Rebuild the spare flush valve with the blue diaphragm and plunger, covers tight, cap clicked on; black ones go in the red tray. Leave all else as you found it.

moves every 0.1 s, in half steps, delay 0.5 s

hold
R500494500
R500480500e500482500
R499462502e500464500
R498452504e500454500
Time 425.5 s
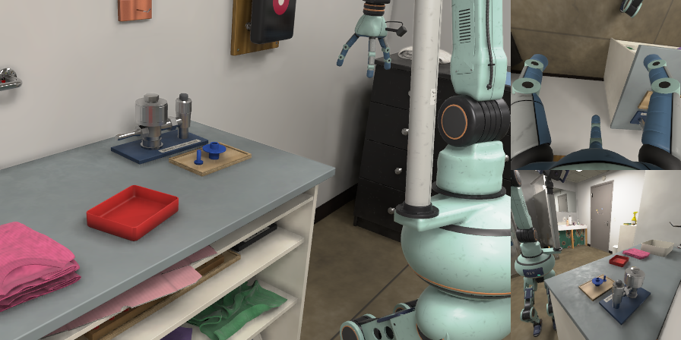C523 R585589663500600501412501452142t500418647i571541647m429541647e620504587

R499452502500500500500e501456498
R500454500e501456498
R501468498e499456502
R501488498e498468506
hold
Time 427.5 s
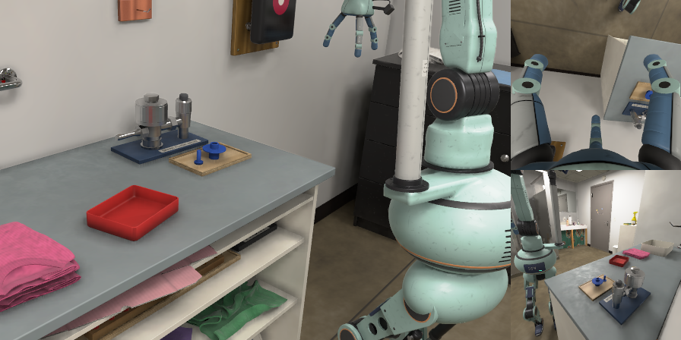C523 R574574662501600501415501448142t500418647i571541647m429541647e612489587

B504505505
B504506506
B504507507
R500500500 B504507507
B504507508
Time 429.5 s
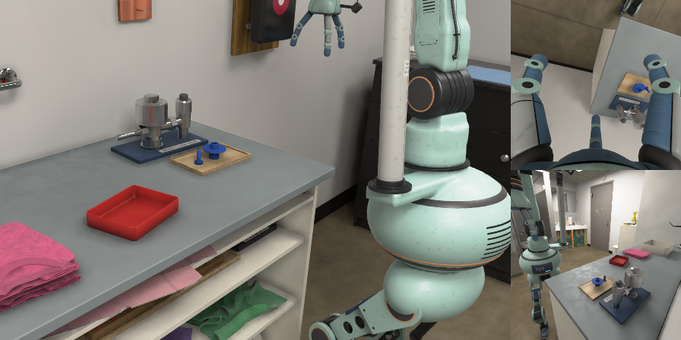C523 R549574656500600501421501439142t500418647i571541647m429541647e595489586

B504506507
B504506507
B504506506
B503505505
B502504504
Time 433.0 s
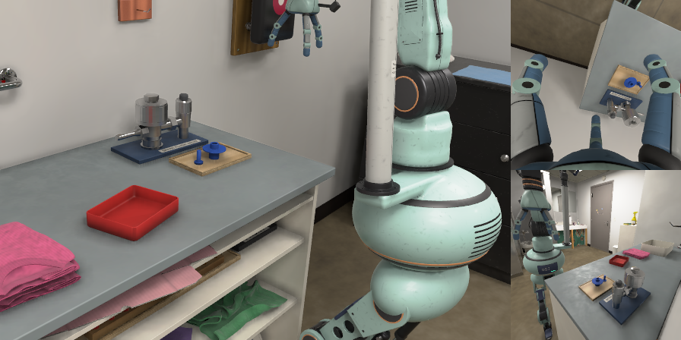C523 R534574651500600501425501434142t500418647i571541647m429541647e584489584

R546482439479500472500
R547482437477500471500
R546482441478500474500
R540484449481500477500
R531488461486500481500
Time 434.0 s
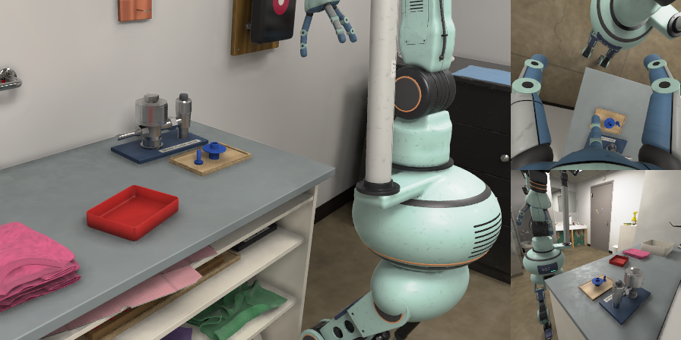C523 R556566623538588472427511433142t500418647i571541647m429541647e588488579

hold
B500502503
B499508511
B498516522
B497524532
B496528539
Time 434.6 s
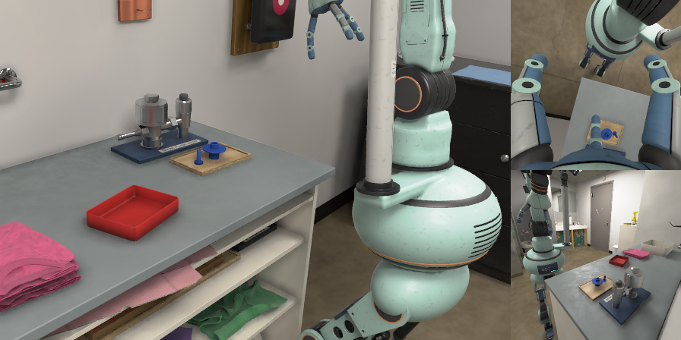C523 R558565621542585469427511432142t500418647i571541647m429541647e588488579

B495530542
B495529540
B496525533
B498518525
B499510515
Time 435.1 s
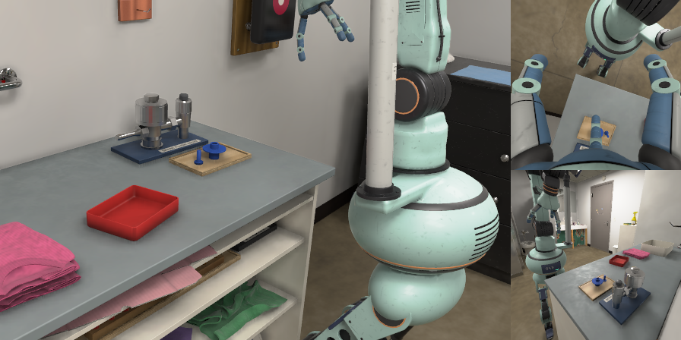C523 R547565610545585473434511426142t500418647i571541647m429541647e581488571

hold
B502499499
B505499499
B507499500
B508500500
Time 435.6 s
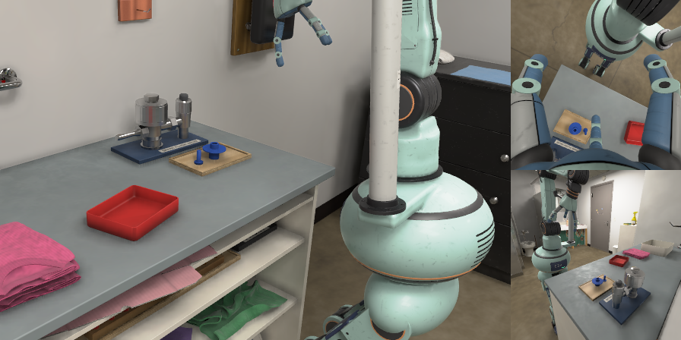C523 R535565595548585478442512419142t500418647i571541647m429541647e573488561

B508500500
B509501500
B510500500
B509500500
B508500500
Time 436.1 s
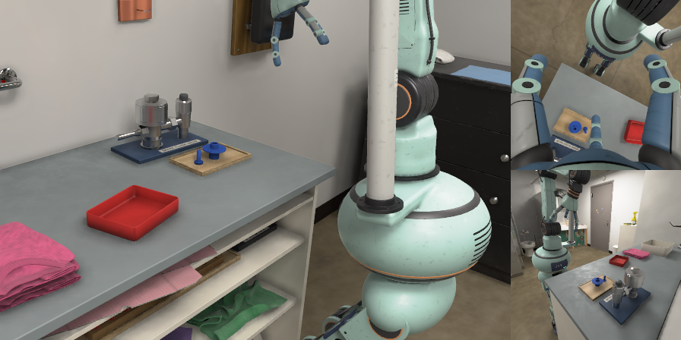C523 R534565598547585478442511419142t500418647i571541647m429541647e572488563

B507500500
B505500500
B503500500
hold
hold
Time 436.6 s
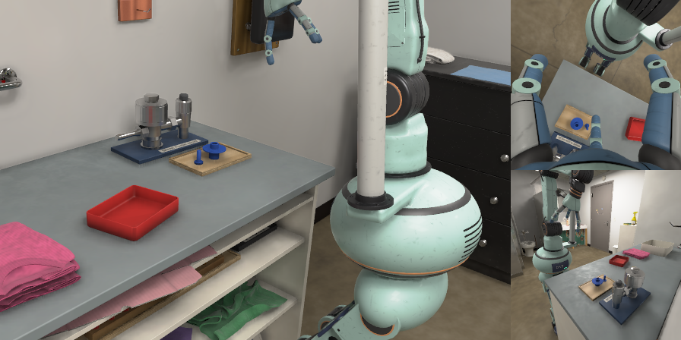C523 R530565601547585478442511419142t500418647i571541647m429541647e568488566

hold
hold
hold
hold
hold
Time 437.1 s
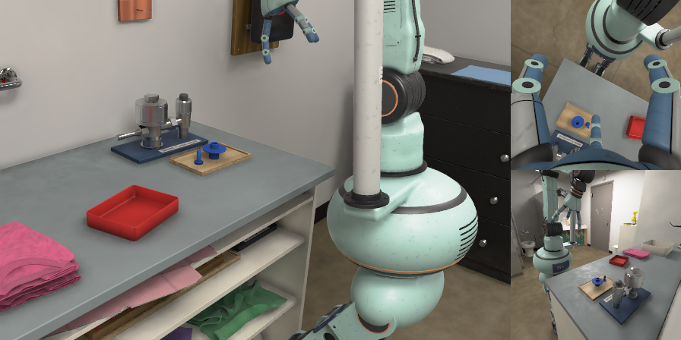C523 R529565601547585478442511419142t500418647i571541647m429541647e567488566

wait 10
R498486499t500502500i498499500m502499500
R495474502502502501500t500512500i490494500m510494500
R482484508504508502500i490494500m510494500
R465504512507514503500t500510499i491495499m509495499
R445518519512522503500t500507499i491495499m509495499
R435526523516526504500t500505500i496498500m504498500
R427532526517530505500t500505500i495497500m505497500
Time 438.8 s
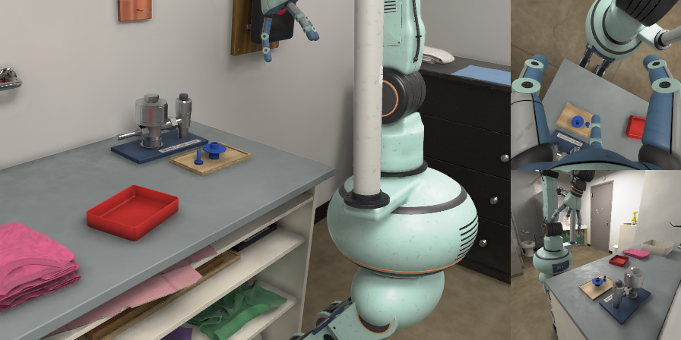C523 R528562602547586478442512420138t500423647i567538647m433538647e567488566

R425532526517532507500t500501500i498499500m502499500
R422532527517530507500t500506501i483490500m517490500
R424532527519530508500t500501500i498499500m502499500
R425532526519530508500t500507500i492495500m508495500
R426530524517530507500t500501500i506504500m494504500
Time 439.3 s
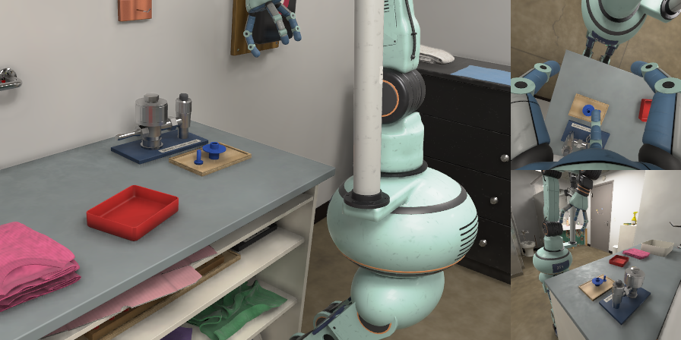C523 R514567607540589479426518435111t500436647i555532647m445532647e558490572

R423532525517530507500
R425532526517532507500t500498500
R425532526514532508500
R425532526513532510500
R422532527513532510500
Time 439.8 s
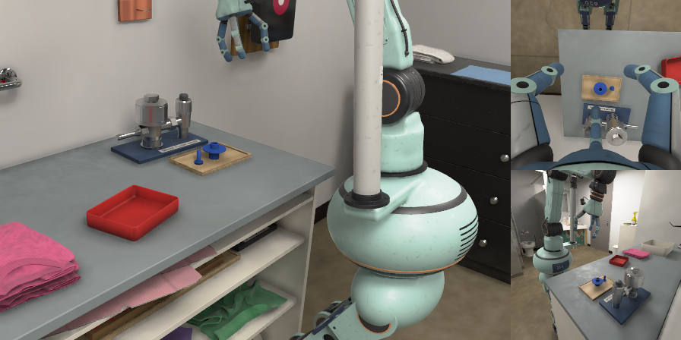C523 R492575614530594484410522462094t500442647i546527647m454527647e545496579

R422532527511534509500
R425532526509534510500
R424532527511534511500
R425532526511532511500
R425532526511532511500
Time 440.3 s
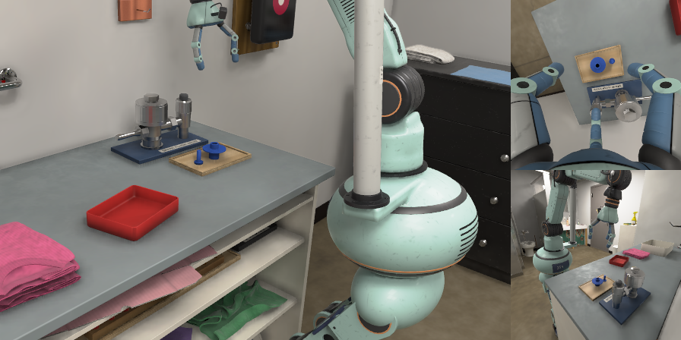C523 R471584621519598489402519493103t500440647i551530647m449530647e532504586

R425532526511532511500
R425532526509532510500
R433532522509530510500
R445530519508524507500
R467532512504514506500
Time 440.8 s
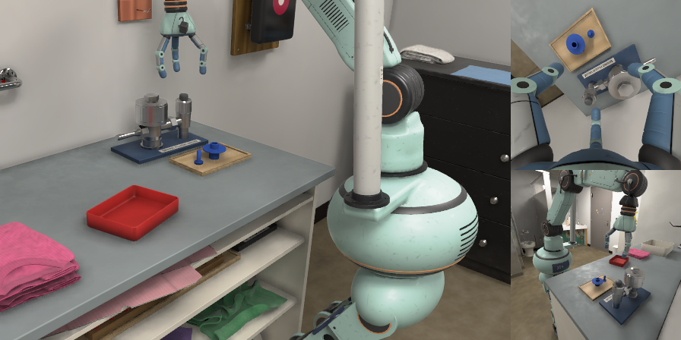C523 R451593629508599494404510526103t500440647i551530647m449530647e520516591

R487532506503506503500
R499520502
hold
R500500500
hold
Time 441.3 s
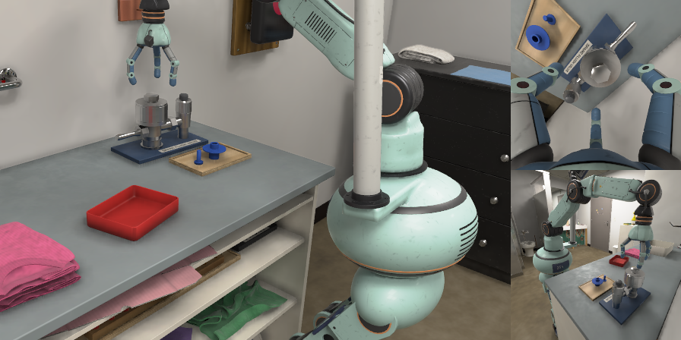C523 R434601634501600499412501548103t500440647i551530647m449530647e510529594

hold
R497514501
R497532503
R497552503
R498564504
R499558502
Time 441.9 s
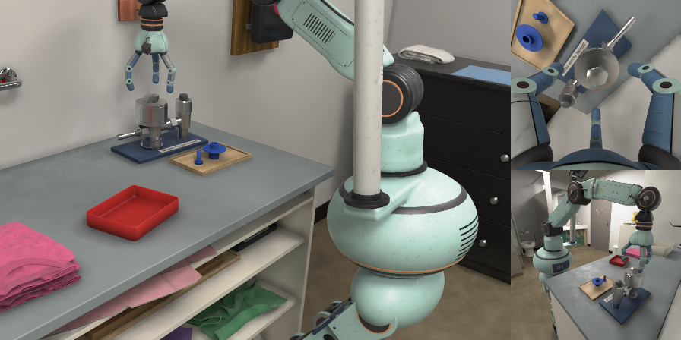C523 R434604634500600500413500549103t500440647i551530647m449530647e510529594

R500542500
R501522498
hold
hold
Rt500508500i496497500m504497500
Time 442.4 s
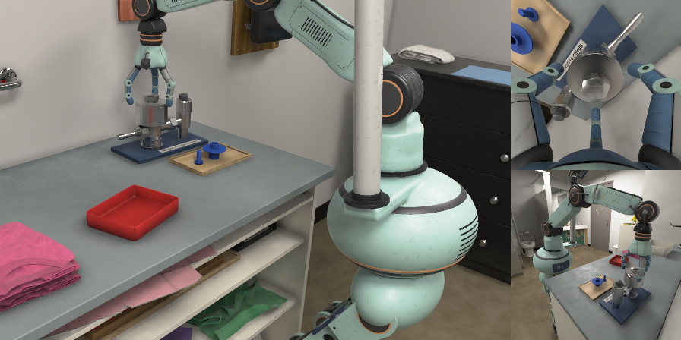C523 R433617635500600500413500549103t500440647i551530647m449530647e508534596

Rt500514500i490494500m510494500
hold
Rt500496500i490494500m510494500
Rt500507499i487491498m511493498
Rt500521497i472483494m524486494
Rt500533493i461477486m534481487
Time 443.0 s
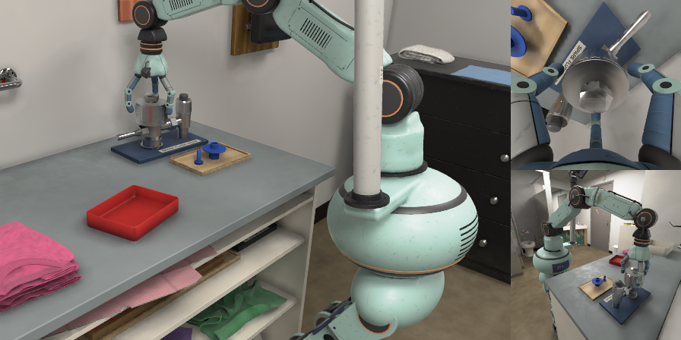C523 R433620635500600500413500549097t500445647i549529647m451529647e507534596

hold
hold
Ri463476487
hold
R501498503500498500500
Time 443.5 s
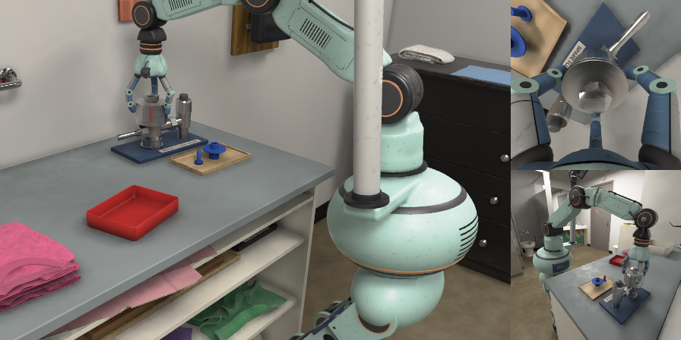C523 R433620635500600500413500549082t500448646i544526647m462522646e507534596

R499498502500488500500
R499498502500476500500
R499498502500456500500
R499498502499436502500i464474487
R497498501499418502500
R497498501500406500500
R498498499500400500500
R498498499499398502500t500530494i462475486m531480488
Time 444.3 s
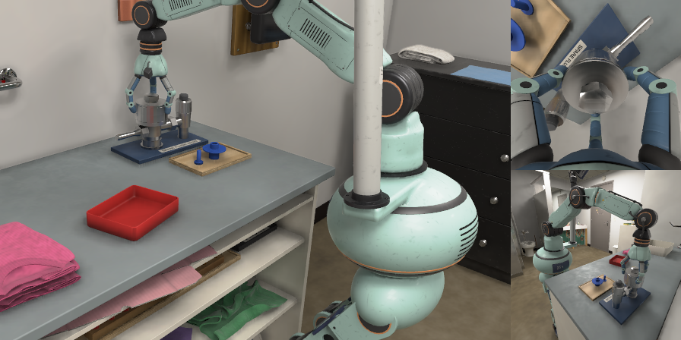C523 R433620635500600500408500538082t500448646i543527647m462521646e507534596

R501498498499400502500
R501498498499400502500
R501498498500398500500
R503498499500400500500
R502498501499400502500
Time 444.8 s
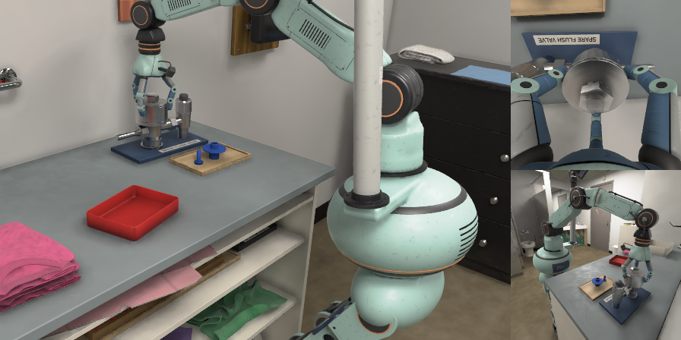C523 R432620634500600500409500459082t500448646i545526647m463523646e507535596

R504498502499400502500i463473486m531479488
R504498502499398502500
R504498502500400500500
R504498502500400500500
R503500503498406499500t500522497i471480492m525484492
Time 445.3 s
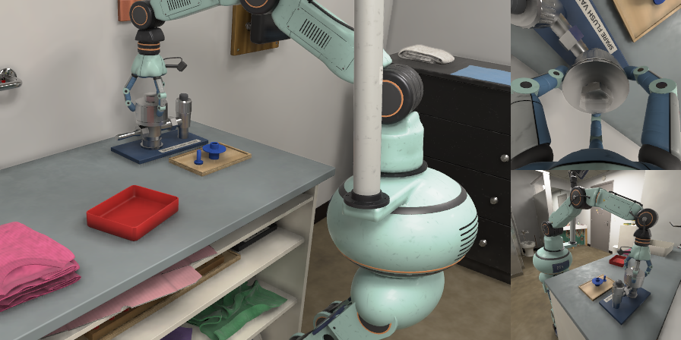C523 R432620633500600500486500401082t500449646i544527647m462523646e507534595

R503500503497440501500t500508500i490492499m509494499
Rt500499500i501500500m499501500
R500500504500496500500t500497500i503501500m498502500
Rt500495500i505502500m497502500
R500500500i506501500m493504500
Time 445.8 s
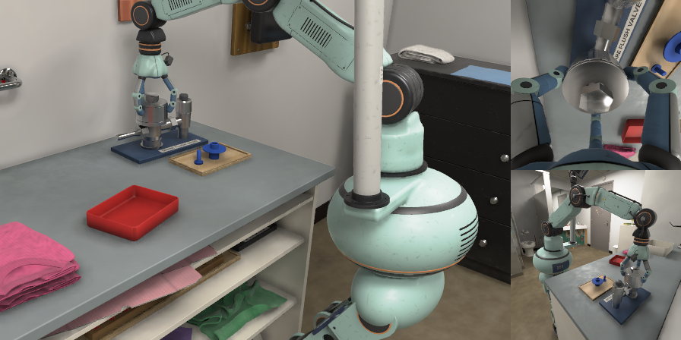C523 R433620632500600500570500429082t500449646i543527647m461523647e507533595

Rt500499500i503500500m493504499
Ri500498500m495503499
R500500500500508500500m499501500
R500500500500546500500t500501500m501499500
R500500500501586498500
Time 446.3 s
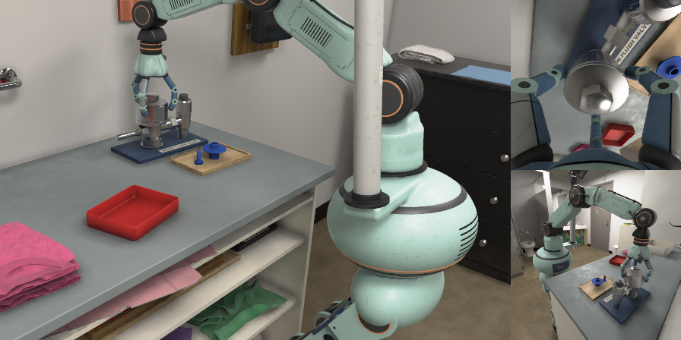C523 R433620633500600500577500436094t500443647i548530647m455526647e508533595

R500500500501606498500
R500500500500610500500
R500500500500612500500
R499500502501610498500
R499500502501610498500
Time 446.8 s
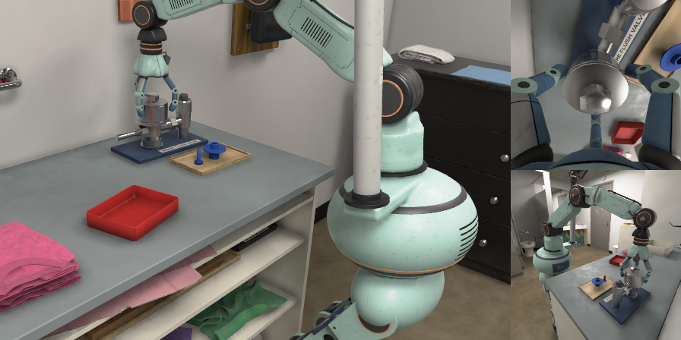C523 R434620633500600500560500420096t500444646i548528647m452528646e508533595

R500500500500608500500
R500500500500612500500
R500500500500610500500
R500500500498610499500
R500500500498610499500
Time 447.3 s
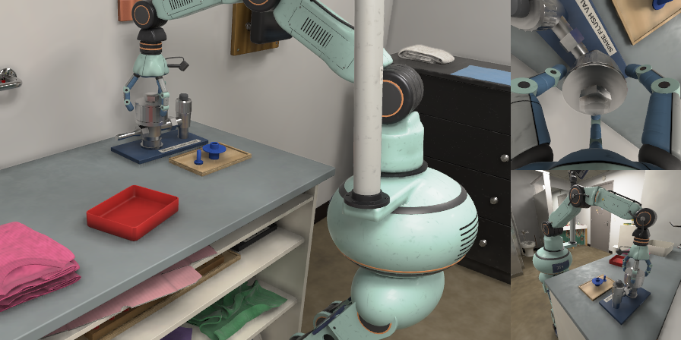C523 R433619633500600500463500407095t500445646i548528647m452528646e508533595

R499500502501612498500
R499500502501610498500
R500500500500610500500
R500500500500610500500
R500500500501608498500
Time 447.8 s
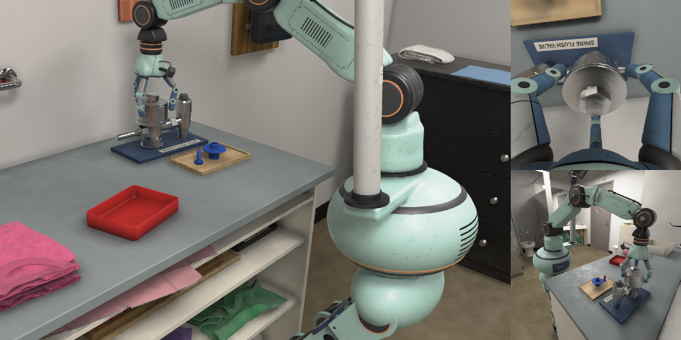C523 R433620633500600500400500495095t500445646i548528647m452528646e508533595

R500502500501608498500
R500500500500610500500
R500500500500610500500
R502500501500612500500
R500500500500612500500
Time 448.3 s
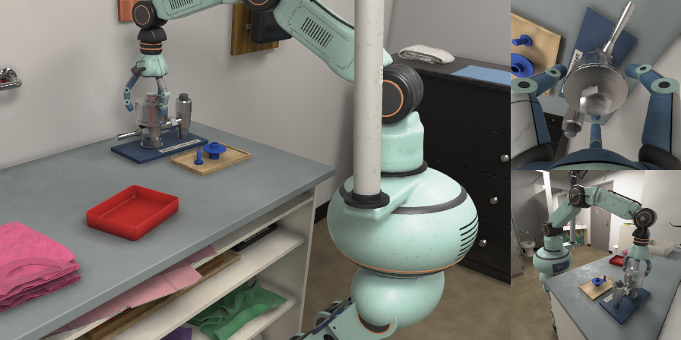C523 R433619633500600500444500583095t500445646i548528647m452528646e507533595

R500500500500610500500
R499500502501610498500
R499500502501610498500
R500500500500610500500
R500500500500608500500
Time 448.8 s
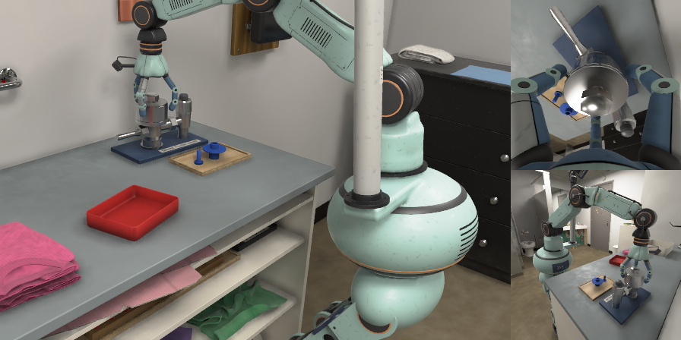C523 R433620633500600500543500590095t500445646i548528647m452528646e508533595

R502500501501604498500t500505500i495497500m506497500
R500500500501570498500t500502500i497498500m504498500
R500500500500534500500t500512499i484491498m517491498
R500500500500512500500t500504500i496498500m500499500
R499500502500504500500i497499500m503497500
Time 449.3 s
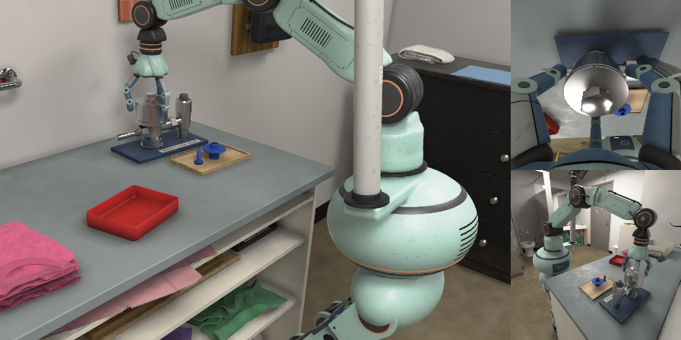C523 R433620634500600500598500520095t500445646i548528647m452528646e507533595

Rt500514499i482490497m519488497
Rt500526495i467481490m535480490
R500500500500492500500t500530492i462478486m540477486
R498500499500454500500t500526494i467481489m534480489
R498498499499412502500t500522495i471483491m531482491
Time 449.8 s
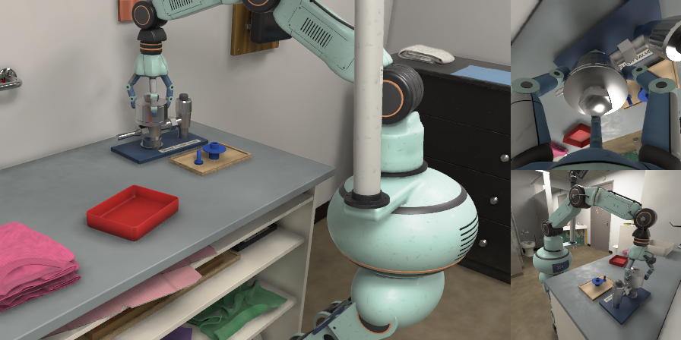C523 R434620634500600500597500475086t500449646i544525647m455526646e507534595

R498498499499394502500t500520496i473484493m528483493
R498498499499390502500t500518497i475485494m526484494
R499498497499390502500i476486494m525485494
R499500497499390502500t500517498i477486495m524486495
R499500497499390502500t500516497i478487495
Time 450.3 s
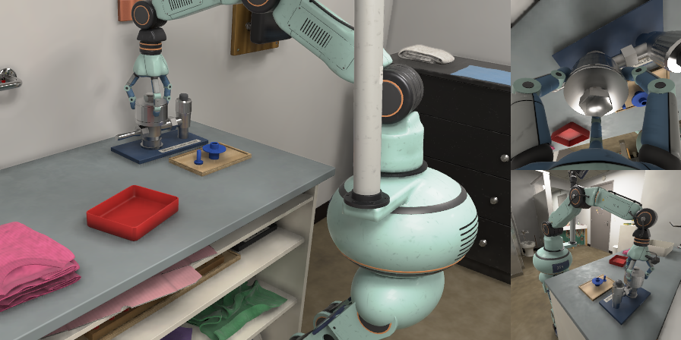C523 R433620634500600500600500509082t500452646i542525647m457526646e507534595

R499500497499390502500m523486495
R499500497499390502500i479487495m523487495
R499500497499388502500
R500500496497390501500t500516498i480488496
R500500496497390501500m523488496
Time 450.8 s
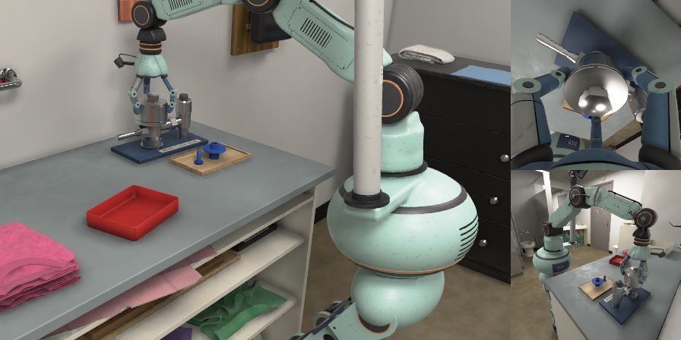C523 R433620633500600500544500590083t500451647i542525647m456526646e507534595

R501500498497390501500
R501500498499390502500
R501500498499390502500
R501500498498390499500
R501500498498388499500
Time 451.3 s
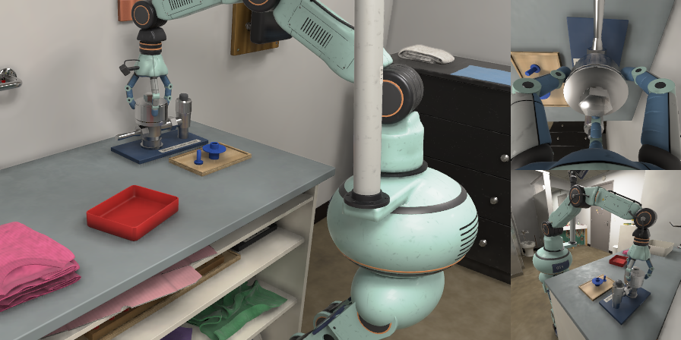C523 R433620633500600500455500589083t500451647i542525647m456526646e507533595

R501500498497390501500
R503500499497390501500
R503500499500390500500
R500500500500390500500
R500500500498390499500
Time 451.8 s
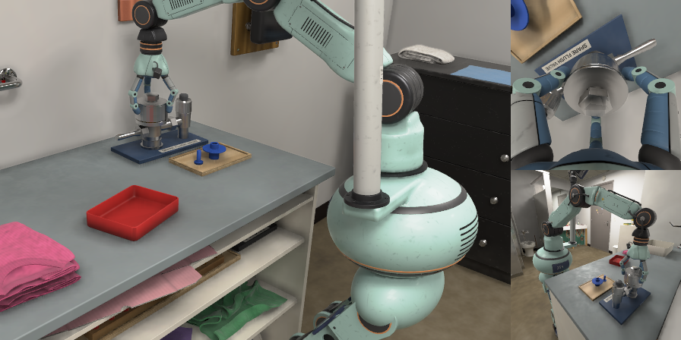C523 R434619633500600501400500506083t500451647i542525647m456526646e508533595

R500500500498390499500
R500500500500390500500
R500500500500388500500
R500500500500390500500
R500500500498390499500
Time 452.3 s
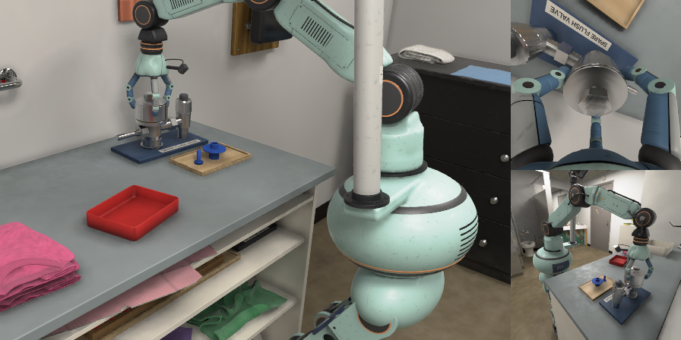C523 R434619633500600500453500412083t500451647i542524647m456526646e508533595

R498500499498396499500t500512498i484492497m518491497
R500500500500428500500t500504500i495497500m506497500
R500500500t500499500i501500500m499500500
R500500500500534500500t500497500i502501500m497501500
R500500500500584500500t500495500i504502500m496502500
